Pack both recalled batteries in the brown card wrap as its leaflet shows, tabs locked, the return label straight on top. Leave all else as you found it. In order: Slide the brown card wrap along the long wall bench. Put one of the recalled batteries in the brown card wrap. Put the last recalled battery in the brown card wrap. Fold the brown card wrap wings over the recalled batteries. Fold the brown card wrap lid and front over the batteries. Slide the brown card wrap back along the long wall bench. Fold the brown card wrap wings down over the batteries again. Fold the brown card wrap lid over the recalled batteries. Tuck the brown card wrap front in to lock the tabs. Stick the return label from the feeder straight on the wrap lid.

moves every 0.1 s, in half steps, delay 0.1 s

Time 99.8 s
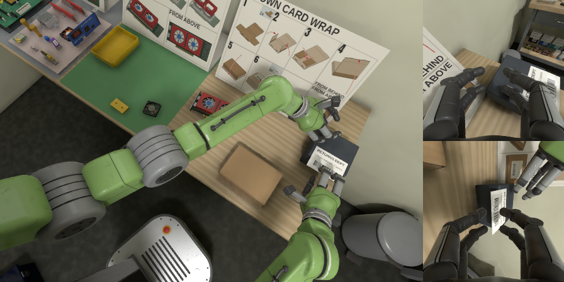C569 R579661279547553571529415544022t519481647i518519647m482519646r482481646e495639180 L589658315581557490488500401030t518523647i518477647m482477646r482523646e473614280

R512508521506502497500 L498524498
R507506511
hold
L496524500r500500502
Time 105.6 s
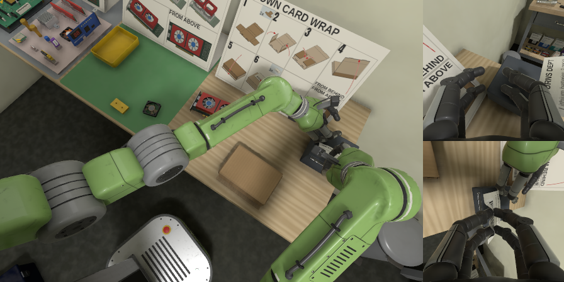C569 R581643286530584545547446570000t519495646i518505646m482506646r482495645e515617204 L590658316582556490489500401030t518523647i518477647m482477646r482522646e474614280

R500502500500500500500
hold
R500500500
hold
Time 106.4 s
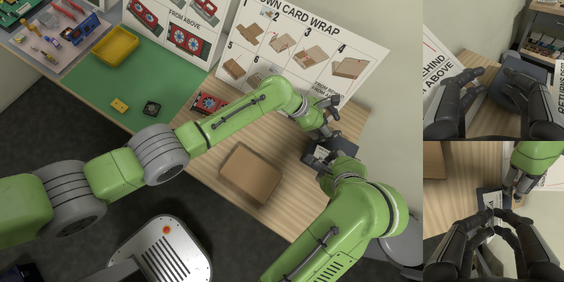C569 R577644281533581548545442568000t519495646i518505646m482506646r482495645e510621199 L589657316581557490488499401030t518523647i518477647m482477646r482524648e474614280

R419514448513506491500e424546425 L429464509497502512500r500500499
R415518468511506491500e432538436 L407472513496504517500r500497498
R415522494509504493500e445528449 L393478518494504521500r500496498
R415526518508502495500e460520462 L391482519492504523500e458500504
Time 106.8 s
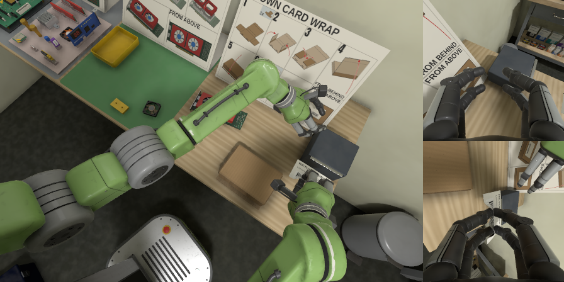C569 R560647272540574554544433560000t519495646i518505646m482506646r482495645e495630183 L573651318575565487487496401030t518523647i518477647m482477646r482525647e466614279

R417526536508500495500e473514474 L393486518492504523500e460498506
R416526542508500495500 L393492520492504523500
R416522542508500495500 L393494520492504523500
R416522542508500495500 L391498521492502523500
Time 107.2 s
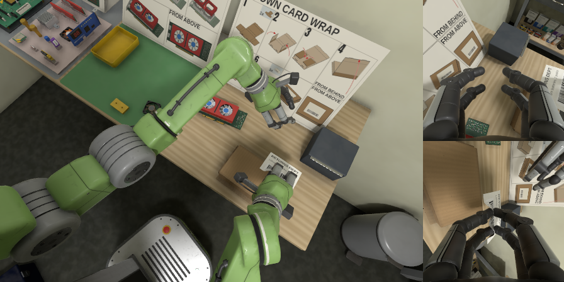C569 R545651278543570557542429556000t519495646i518505646m482506646r482495645e488634176 L554649322566573483486490401030t518523647i518477647m482477646r482523646e457614279

R433518533506500495500 L392502523492502523500
R465508515 L392508525492502523500
R490502503502498500500 L392510527492500523500
L392512527494500523500
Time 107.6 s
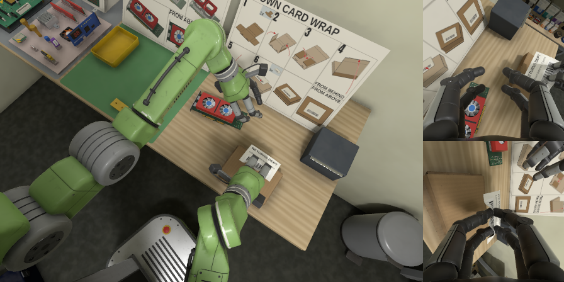C569 R532655285545567559540426554000t519495646i518505646m482506646r482495645e487635175 L528650327553582478488482402030t518523647i518477647m482477646r482523646e449611280

L416510520496500518500
L457504508
hold
hold
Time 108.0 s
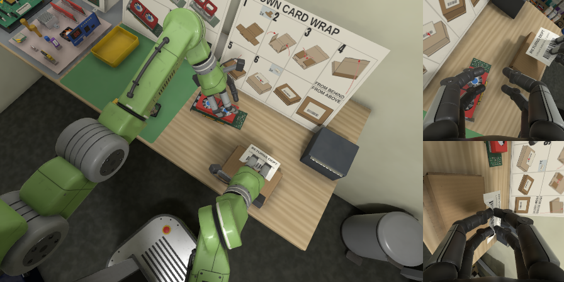C569 R532655285544567560540425554000t519495646i518505646m482506646r482495645e487635175 L514652330545586476490478403030t518523647i518477647m482477646r482523646e444609281

hold
hold
hold
R500498496 L496498496
hold
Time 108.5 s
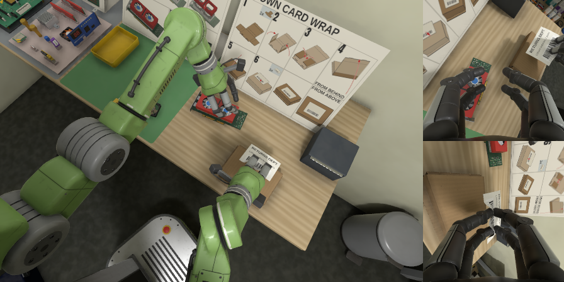C569 R532655285544567560540425554000t519495646i518505646m482506646r482495645e487635175 L514652330544586476490478403030t518523647i518477647m482477646r482523646e444609281

hold
hold
R500504496 L501500486501512492500
R500508496 L500504476504524482500
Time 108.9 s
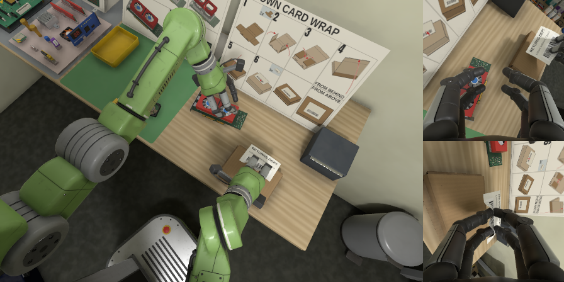C569 R532655285544567560540425554000t519495646i518505646m482506646r482495645e487635175 L514652330544586476490478403030t518523647i518477647m482477646r482523646e444609281

R499512494 L497506470506528475500
R497512494 L497506470506528475500
R499512494 L499506470506530475500
R500510496 L499506470506530475500
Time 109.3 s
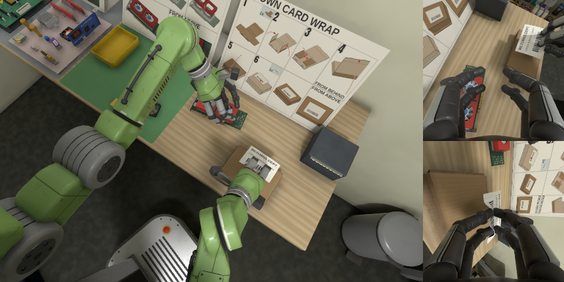C569 R532657284544567560540425554000t519495646i518505646m482506646r482495645e486636174 L514653325551581471473484405030t518523647i518477647m482477646r482523646e441613278

R500512496 L499506472506528475500
R499512494498500500500 L499508470504528476500
R497514492493500507500 L502514458499522474500
R495516490485500512500 L507522445494514475500
